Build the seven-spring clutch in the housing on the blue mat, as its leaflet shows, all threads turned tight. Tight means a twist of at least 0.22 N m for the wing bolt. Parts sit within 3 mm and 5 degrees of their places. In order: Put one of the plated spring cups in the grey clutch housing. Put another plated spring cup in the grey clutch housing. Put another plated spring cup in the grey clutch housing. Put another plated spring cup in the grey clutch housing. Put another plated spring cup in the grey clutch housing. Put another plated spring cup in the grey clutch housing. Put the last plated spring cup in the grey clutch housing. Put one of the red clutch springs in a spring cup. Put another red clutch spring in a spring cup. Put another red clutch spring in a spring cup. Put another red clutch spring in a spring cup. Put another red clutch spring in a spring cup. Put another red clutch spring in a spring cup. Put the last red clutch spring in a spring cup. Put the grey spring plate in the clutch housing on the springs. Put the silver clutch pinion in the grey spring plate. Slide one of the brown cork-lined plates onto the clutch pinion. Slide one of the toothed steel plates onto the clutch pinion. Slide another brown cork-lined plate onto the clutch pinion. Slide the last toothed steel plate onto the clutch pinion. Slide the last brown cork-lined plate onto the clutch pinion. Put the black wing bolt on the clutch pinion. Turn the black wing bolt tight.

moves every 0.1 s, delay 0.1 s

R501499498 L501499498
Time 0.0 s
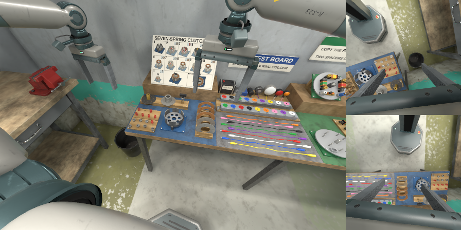C547 R534576341500600500406500535128e608521300 L416596383500600500406500535128e367512315

B504501506
B514503520
L500499500 B527507538
R499501503 B538510553
B543513561
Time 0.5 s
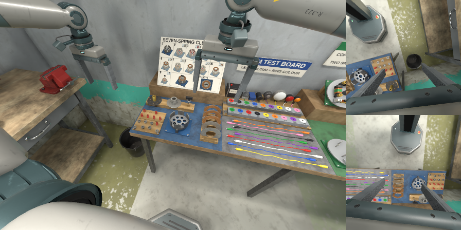C547 R532574343500600500406500533128e608520300 L413593383500600500406500533128e366510316

B543513562
B537511554
B527507539
B513503520
hold
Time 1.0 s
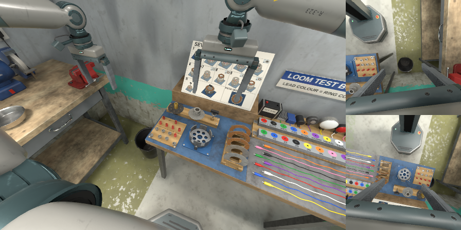C548 R534574340500600499406501534128e610518298 L416594382501600500406501534128e368509312

hold
hold
hold
hold
hold
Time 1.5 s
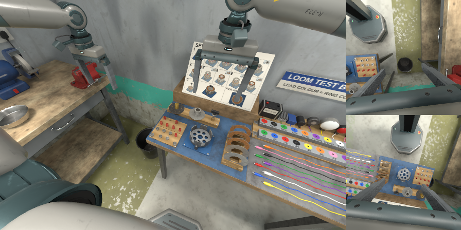C547 R538578341500600500406500535128e612523301 L420598384500600500406500535128e371514316

hold
hold
hold
hold
hold
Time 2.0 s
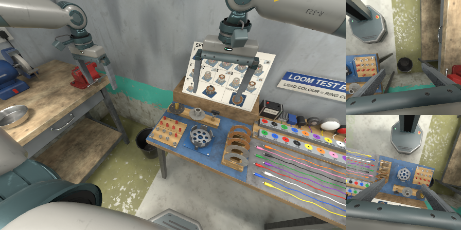C547 R535574340500600500406500535128e609519300 L417593383500600500406500535128e368509315

hold
hold
hold
hold
L500500499501500500500
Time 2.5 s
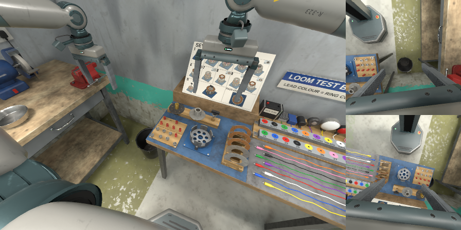C547 R535574340500600500406500535128e609519300 L417593383500600500406500535128e368509315

L499501501502500499500
L498502502503499499500
L497503504504499498500
L496504505505498498500
L495506507507498497500
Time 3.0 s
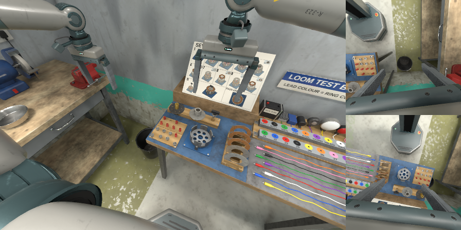C547 R535574340500600500406500535128e609519300 L416594384502600503406501534128e366510314

L495507509508498496500
L495508510510498495500
L496509512511498494500
L497510513512498494500
L499510515514498493500
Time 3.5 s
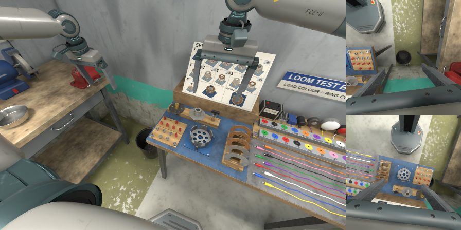C547 R535574340500600500406500535128e609519300 L414598388507599514405502532128e361517310

L502510516515499492500
L504510517516499491500e481533485
L508509517517499489500e482537485
L512507518518499488500
L517505518519500487500
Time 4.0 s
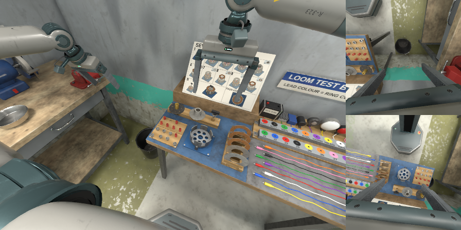C547 R535574340500600500406500535128e609519300 L415602395518593533405507531128e353529305

L523502519520501486500
L529498519522503485500
L535492520526505485500
Re499501501 L543484521530509487500e495556490
L548475521535514490500e499555493
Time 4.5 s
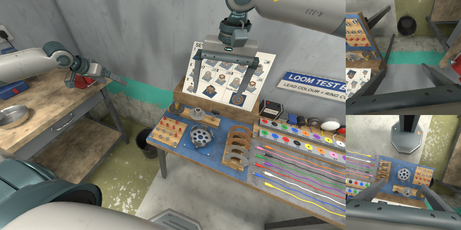C547 R535574340500600500406500535128e609519300 L425602403535575556408515537128e348549299

L553466519540519496500e503550498
L556460514545524503500e505543501
L555456508550526511500e507535504
L555454501554528519500e507527506
L555455492557529525500
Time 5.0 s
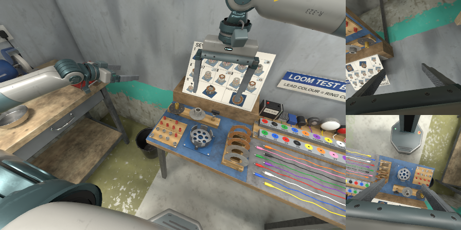C547 R535574340500600500406500535128e609519300 L444590410554538575422487562128e348567298

L556457483560530530500
L557461472563530534500
L559466462565530535500
L561473451567530535500
L562480441569530534500
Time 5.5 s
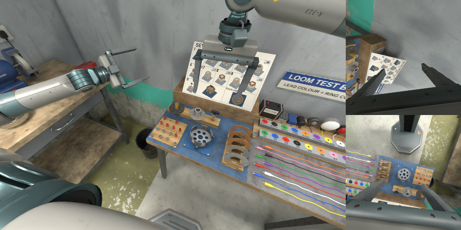C547 R535574340500600500406500535128e609519300 L465575403574506567467416544128e351572301

L562487431571531531500
L561494424572531528500
L558501419571532525500e514509520
L554509417569532522500e516508523
L548516418568532519500e518507525
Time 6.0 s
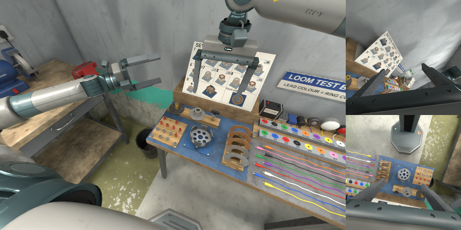C547 R535574340500600500406500535128e609519300 L488571377595493530506409459128e355575306

L541523419566533516500e519506526
L534530423565534514500e521505528
L526537427563534513500e520502527
L519543433561535512500e522500529
L511548440560536511500e521497528
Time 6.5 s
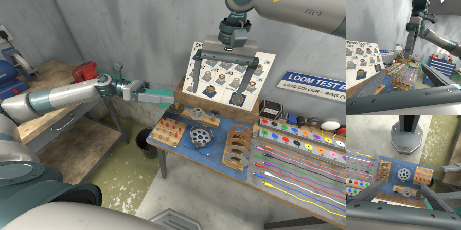C547 R535574340500600500406500535128e609519300 L503581348599507485488474404128e361577315

L504552448558537510500e523495529
L497555457555537509500e523492528
L490556467553538509500e522490527
L484555476550538510500e522489526
L479553486547538510500e522487525
